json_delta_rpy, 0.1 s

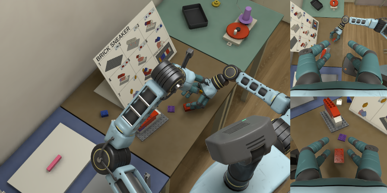R 493 -285 69, 34 74 -57, 91 -42 0, 44, tips 19 -30 131, 19 30 131, -19 31 132, -19 -31 131. L 383 -135 471, 19 -61 -77, -96 -29 -1, 44, tips 19 30 131, 19 -30 131, -19 -29 131, -19 30 131. Base. Camera -96 421 1446, 44 -35 -83, -64 -77 -2

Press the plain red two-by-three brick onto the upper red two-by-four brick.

{"right": {"grip": 0.39}, "left": {"position": {"x": -3.7, "y": 1.5, "z": -21.0}, "rotation": {"roll": 0.9, "pitch": 0.7, "yaw": 2.6}}}
